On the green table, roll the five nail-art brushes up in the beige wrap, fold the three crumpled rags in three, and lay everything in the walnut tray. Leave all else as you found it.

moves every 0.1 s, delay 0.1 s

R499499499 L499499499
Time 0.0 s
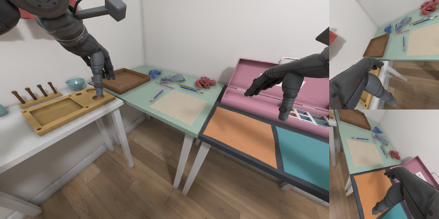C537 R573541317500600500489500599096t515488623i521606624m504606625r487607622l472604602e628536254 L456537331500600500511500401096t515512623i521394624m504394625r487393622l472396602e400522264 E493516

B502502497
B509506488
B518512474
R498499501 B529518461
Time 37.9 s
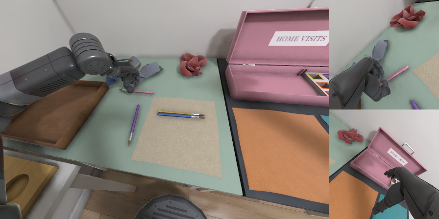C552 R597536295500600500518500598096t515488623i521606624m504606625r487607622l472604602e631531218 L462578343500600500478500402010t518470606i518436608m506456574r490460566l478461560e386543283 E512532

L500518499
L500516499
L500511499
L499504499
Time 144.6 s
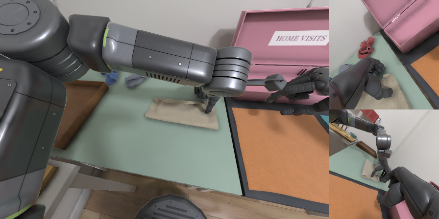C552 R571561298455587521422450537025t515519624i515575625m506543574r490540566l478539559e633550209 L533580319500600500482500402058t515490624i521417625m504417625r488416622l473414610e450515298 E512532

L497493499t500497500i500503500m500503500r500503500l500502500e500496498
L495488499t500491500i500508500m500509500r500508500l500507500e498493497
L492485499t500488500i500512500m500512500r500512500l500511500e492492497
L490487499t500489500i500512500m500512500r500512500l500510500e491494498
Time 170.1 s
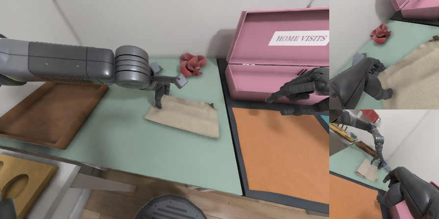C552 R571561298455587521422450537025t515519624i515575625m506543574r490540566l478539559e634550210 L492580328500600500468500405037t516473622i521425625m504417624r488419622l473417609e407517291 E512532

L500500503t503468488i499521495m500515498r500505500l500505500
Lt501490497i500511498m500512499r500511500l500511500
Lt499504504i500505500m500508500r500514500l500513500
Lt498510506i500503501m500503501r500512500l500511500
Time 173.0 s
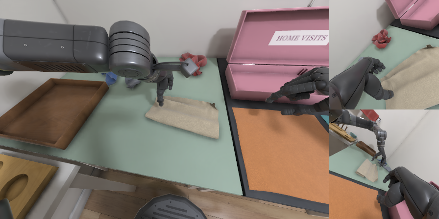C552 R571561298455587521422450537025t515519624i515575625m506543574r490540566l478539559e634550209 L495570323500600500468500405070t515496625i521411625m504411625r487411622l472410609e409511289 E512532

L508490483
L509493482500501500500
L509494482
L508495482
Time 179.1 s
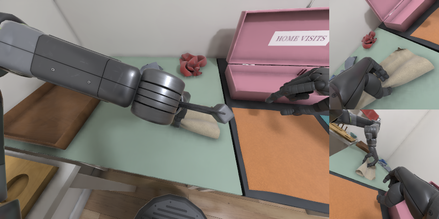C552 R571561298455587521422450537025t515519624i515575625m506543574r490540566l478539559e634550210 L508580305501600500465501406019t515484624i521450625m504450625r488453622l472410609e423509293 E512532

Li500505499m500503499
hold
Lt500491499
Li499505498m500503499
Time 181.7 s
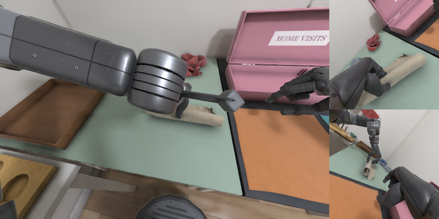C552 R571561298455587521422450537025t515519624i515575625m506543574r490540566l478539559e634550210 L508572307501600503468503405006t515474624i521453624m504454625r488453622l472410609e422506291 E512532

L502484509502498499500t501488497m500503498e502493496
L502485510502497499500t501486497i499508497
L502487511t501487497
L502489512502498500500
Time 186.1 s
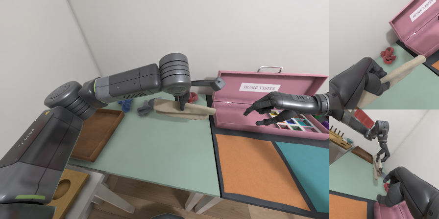C541 R576573319455587522422450538025t515519624i515575625m506543574r490540566l478539559e627580236 L516573340503600509474509404002t516471624i521453624m504455624r487453622l472410609e431547315 E512532

hold
hold
hold
hold
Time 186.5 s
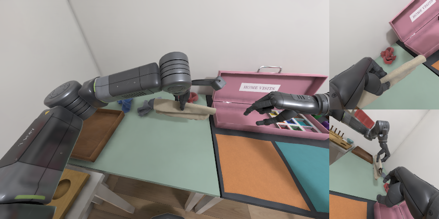C541 R576572319455587522422450538025t515519624i515575625m506543574r490540566l478539559e627580236 L516573340502600509474509404002t516471624i521453624m504455624r487453622l472410609e431547315 E512532

hold
hold
hold
hold
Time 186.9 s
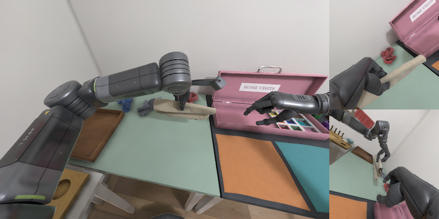C541 R576572319455587522422450538025t515519624i515575625m506543574r490540566l478539559e627580236 L516573340502600509474509404002t516471624i521453624m504455624r487453622l472410609e431547315 E512532

hold
hold
hold
hold
L484499501
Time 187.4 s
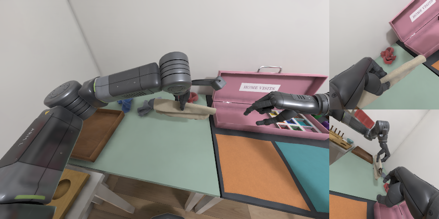C541 R576572319455587522422450538025t515519624i515575625m506543574r490540566l478539559e627580236 L516573340502600509474509404002t516471624i521453624m504455624r487453622l472410609e431546315 E512532

L468499504
L458500506499500500500
L458500506
L459500505
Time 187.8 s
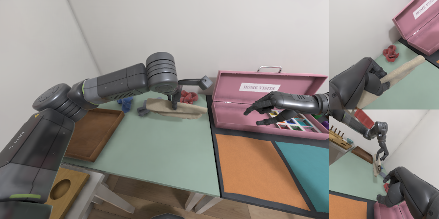C541 R576572319455587522422450538025t515519624i515575625m506543574r490540566l478539559e627580236 L507573341502600508474509404002t516471624i521453624m504455624r487453622l472410609e422548313 E512532

L459499505499499500500
L460500505e464501484
L460499506499500501500
L459500506499500501500
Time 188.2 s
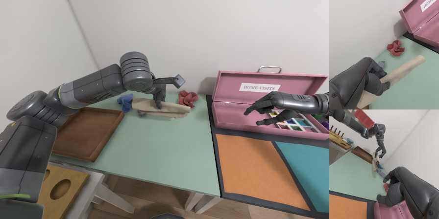C541 R576572319455587522422450538025t515519624i515575625m506543574r490540566l478539559e628580236 L489574344502600507475507404002t516471624i521453624m504455624r487453622l472410609e404550306 E512532

L460500505
R499499499 L460500505
L460500505499500500500
L459500506
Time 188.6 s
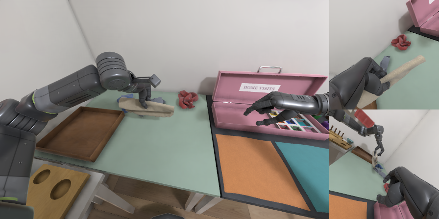C541 R576572319455587522422450538025t515519624i515575625m506543574r490540566l478539559e628580236 L476574346502600506475506404002t516471624i521453624m504455624r487453622l472410609e395552300 E512532

L460501506
L460501506
L460501505499499501500
L460501505
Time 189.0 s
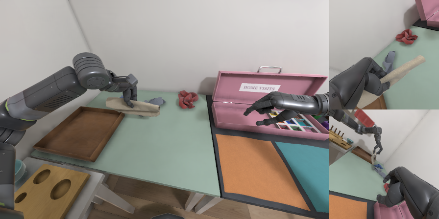C541 R576572319455587522422450538025t515519624i515575625m506543574r490540566l478539559e628580236 L458575349502600505475505403002t516471624i521453624m504455624r487453622l472410609e383554289 E512532

L460501505
L460502505499500500500e481498475
L460502505
L460502506
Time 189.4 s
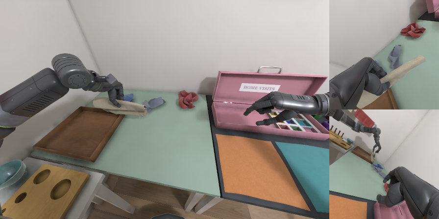C541 R576572319455587522422450538025t515519624i515575625m506543574r490540566l478539559e628580236 L442576351501600503475504403002t516471624i521453624m504455624r487453622l472410609e375554279 E512532

L460503506
L461503505
L461504505499500501500
L461504505
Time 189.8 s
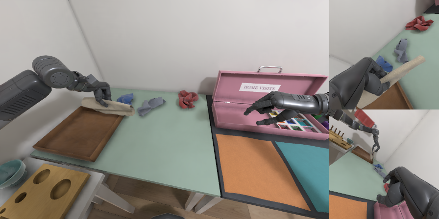C541 R576572319455587522422450538025t515519624i515575625m506543574r490540566l478539559e628580236 L429577353501600503475503403002t516471624i521453624m504455624r487453622l472410609e372554272 E512532

L461506505
L462506505
L462508505499500500500
L463509505
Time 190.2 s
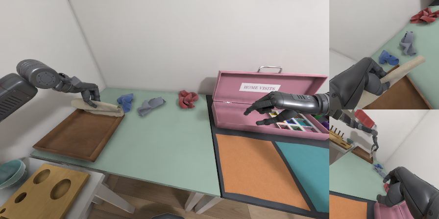C541 R576572319455587522422450538025t515519624i515575625m506543574r490540566l478539559e628580236 L412580356500600502475502403002t516471624i521453624m504455624r487453622l472410609e368554265 E512532

L462512505
L464515505499499501500
L467519504
L474526503
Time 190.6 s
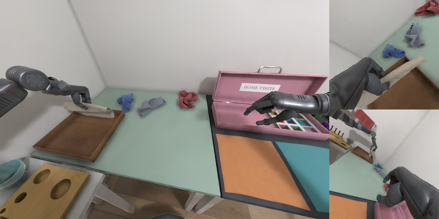C541 R576572319455587522422450538025t515519624i515575625m506543574r490540566l478539559e628580236 L399585358500600501475501403002t516471624i521453624m504455624r487453622l472410609e367555263 E512532

L481529502
L490520501
hold
L500499499
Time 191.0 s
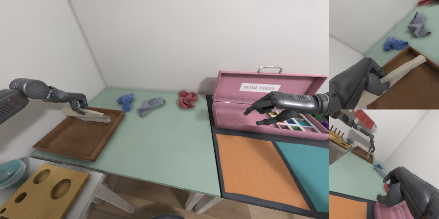C541 R576572319455587522422450538025t515519624i515575625m506543574r490540566l478539559e628580236 L390595359500600500476500403002t516471624i521453624m504455624r487453622l472410609e367555260 E512532

hold
hold
L501498499
hold
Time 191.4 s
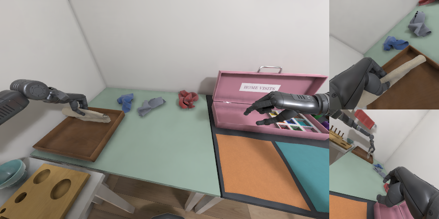C541 R576572319455587522422450538025t515519624i515575625m506543574r490540566l478539559e628580236 L390595359500600500476500403002t516471624i521453624m504455624r487453622l472410609e367555260 E512532

L503497499
hold
hold
hold
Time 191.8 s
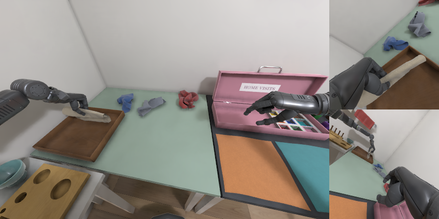C541 R576572319455587522422450538025t515519624i515575625m506543574r490540566l478539559e628580236 L391595359500600500476500403002t516471624i521453624m504455624r487453622l472410609e367555261 E512532

hold
hold
L501505500
L501510503
L501515506
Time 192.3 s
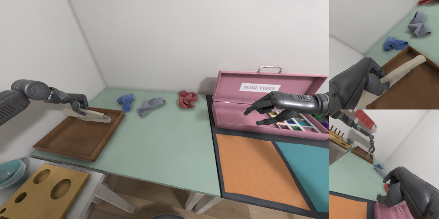C541 R576572319455587522422450538025t515519624i515575625m506543574r490540566l478539559e628580236 L391597360500600500476500403002t516471624i521453624m504455624r487453622l472410609e367556261 E512532

L502514510
L504514514
L504512517
L504511520500500500500e509503520
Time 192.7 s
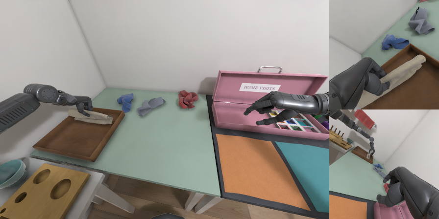C541 R576572319455587522422450538025t515519624i515575625m506543574r490540566l478539559e628580236 L392603365500600500476500403002t516471624i521453624m504455624r487453622l472410609e369558266 E512532

L505510521
L506508521
L505508520
L504505521
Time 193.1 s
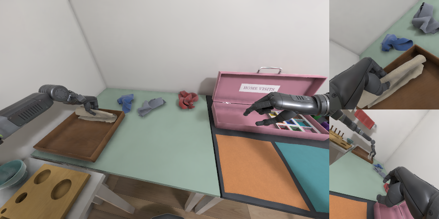C541 R576573320455587522422450538025t515519624i515575625m506543574r490540566l478539559e628580236 L394608374500600500476500403002t516471624i521453624m504455624r487453622l472410609e373560274 E512532

L504503519
L503501511
L502499504
hold
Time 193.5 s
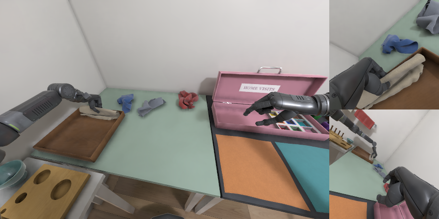C541 R576573319455587522422450538025t515519624i515575625m506543574r490540566l478539559e628580236 L395609379500600500476500403001t516471624i521453624m504455624r488453622l472410609e376561279 E512532

hold
hold
hold
hold
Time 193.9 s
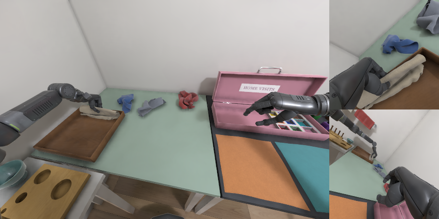C541 R576573319455587522422450538025t515519624i515575625m506543574r490540566l478539559e628580236 L395609379500600500476500403001t516471624i521453624m504455624r488453622l472410609e376561279 E512532

hold
hold
L499500495506499499500
L498501491511498497500
L497502487514499496500
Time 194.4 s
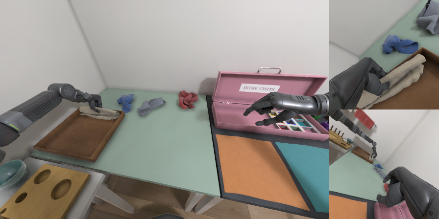C541 R576573319455587522422450538025t515519624i515575625m506543574r490540566l478539559e628580236 L395609379500600502476502403001t516471624i521453624m504455624r488453622l472410609e375561278 E512532

L497501486515500496500
L498503485515500497500
L498505485515500496500
L498506485514500496500
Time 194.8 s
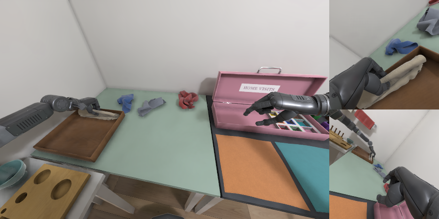C541 R576573319455587522422450538025t515519624i515575625m506543574r490540566l478539559e628580236 L394611375505597524478525406001t516471624i521453624m504455624r488453622l472410609e368559264 E512532

L497505487513500497500
L499504491508500498500
hold
hold
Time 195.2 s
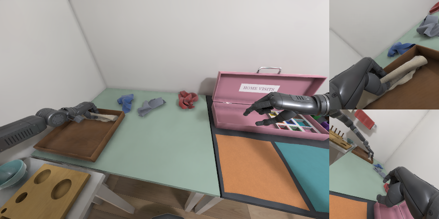C541 R576573320455587522422450538025t515519624i515575625m506543574r490540566l478539559e628580237 L393612371509592539479540411002t516471624i521453625m504454625r488453622l472410609e366558258 E512532

hold
hold
hold
hold
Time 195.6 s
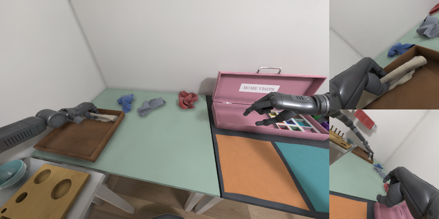C541 R576573320455587522422450538025t515519624i515575625m506543574r490540566l478539559e628580237 L393612371509592539479540411002t516471624i521453625m504454625r488453622l472410609e366557258 E512532

hold
hold
hold
hold
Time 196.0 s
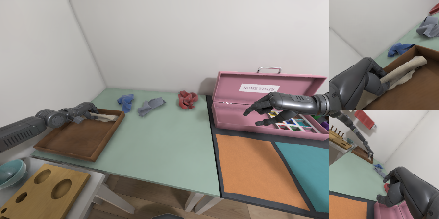C541 R576573320455587522422450538025t515519624i515575625m506543574r490540566l478539559e628580237 L393612371509592539479540411002t516471624i521453625m504454625r488453622l472410609e366557258 E512532

hold
hold
hold
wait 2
Lt500490497i499505498m501500499r500498500l501501500
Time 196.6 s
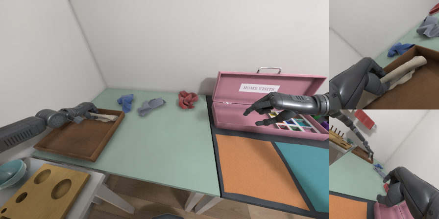C541 R576573320455587522422450538025t515519624i515575625m506543574r490540566l478539559e628580237 L393612371509592539479540411002t516471624i521453625m504454625r488453622l472410609e366557258 E512532

L499501499t500497499i500493501m500490501r499493501l500506501
L499500498t499505501i501481502m500481502r499481501l501510501
Lt499509501i500478500m500477501r500481500l499511500
L500498498t499510501i499480499r499484499l500507500
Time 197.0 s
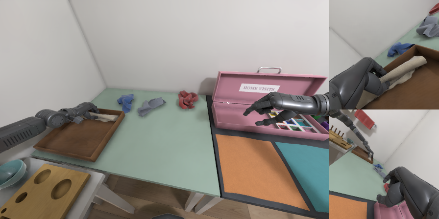C541 R576573320455587522422450538025t515519624i515575625m506543574r490540566l478539559e628580236 L393612371509592538479539410015t515472624i522442626m504441626r487441623l472418610e366557258 E512532

L500497498t500505500i499490499m500491499r500491499
L500496498i500497500r501495500l501503499
Lr501497500
L501497499
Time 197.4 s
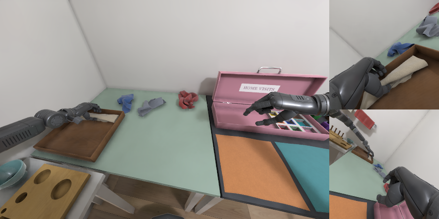C541 R576573320455587522422450538025t515519624i515575625m506543574r490540566l478539559e628580236 L393612370509592538479539410035t515478624i521428625m504428625r487429622l472424610e366557257 E512532

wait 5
L500499499
hold
hold
L500499498
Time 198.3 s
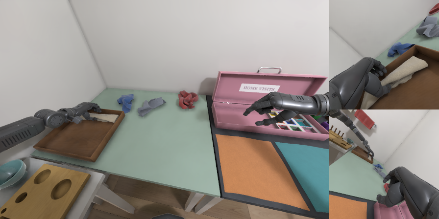C541 R576573320455587522422450538025t515519624i515575625m506543574r490540566l478539559e628580236 L393612370509592538479539410036t515479624i521428625m504428625r487428622l473426609e366557257 E512532

hold
hold
hold
L501488494497500501500
L502477489494500502500
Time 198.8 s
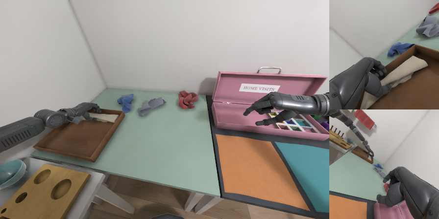C541 R576573320455587522422450538025t515519624i515575625m506543574r490540566l478539559e628580236 L393611369509593537479538410036t515479624i521428625m504428625r487427622l473426609e366557257 E512532

L505470486493500502500
L508471486493500502500
L513474487492500501500
L516475488492500502500
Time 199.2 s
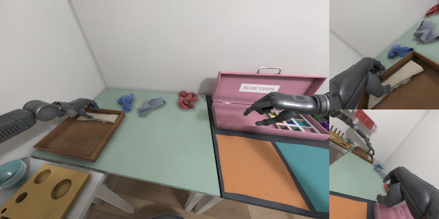C541 R576573320455587522422450538025t515519624i515575625m506543574r490540566l478539559e628580236 L395602365507595529478530407036t515479624i521428625m504428625r487427622l473426609e365554254 E512532

L520477488492500502500
L522479488493500502500
L524482489493500501500
L524484490493500501500
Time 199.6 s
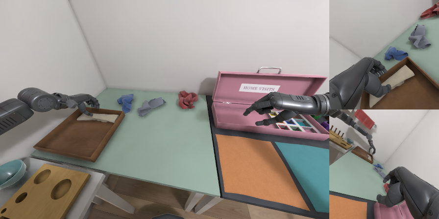C541 R576573320455587522422450538025t515519624i515575625m506543574r490540566l478539559e628580236 L403593360504598518478518404036t515479624i521428625m504428625r487427622l473426609e365554256 E512532

L517488494495500501500
hold
hold
hold
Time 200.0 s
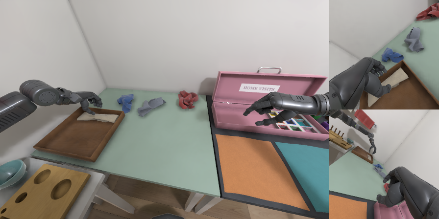C541 R576573320455587522422450538025t515519624i515575625m506543574r490540566l478539559e628580236 L408590358503599513478514403036t515479624i521428625m504428625r487427622l473426609e366555258 E512532

hold
L501499499
L502499500500501500500 B500500502
L505499501 B500500504
L506499502500501500500 B500500506
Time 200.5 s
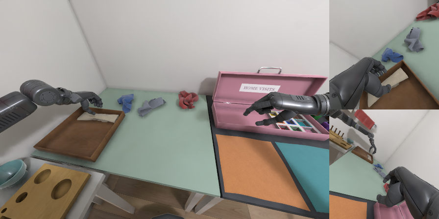C541 R576573320455587522422450538025t515519624i515575625m506543574r490540566l478539559e628580236 L408590358503599513477513404036t515479624i521428625m504428625r487427622l473426609e366555259 E512532

L509499504500501500500 B500500507
L511498505500502500500 B500500509
L513498506500503500500 B500501511
L514499506501503500500 B501501513
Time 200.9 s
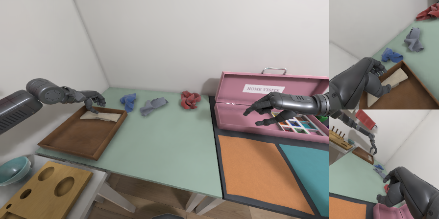C541 R576573320455587522422450538025t515519624i515575625m506543574r490540566l478539559e628580236 L412590360504599513475513404036t515479624i521428625m504428625r487427622l473426609e367556262 E512532

L516499507501503500500 B501500515
L518499508500503500500 B501500516
L522498508500504500500 B500501517
L523498508500504500500e509502519 B500501519
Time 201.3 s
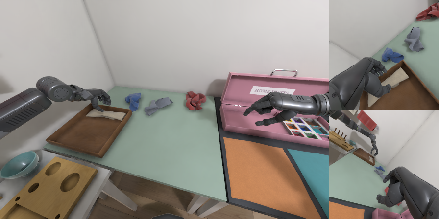C541 R576573320455587522422450538025t515519624i515575625m506543574r490540566l478539559e628580235 L418590363504599513471514405036t515479624i521428625m504428625r487427622l473426609e369558267 E512532

L523499509500504500500e510501520 B500500520
L525498510500504500500 B501500522
L527499510500505500500 B501501522
L528499510501505500500 B501501523
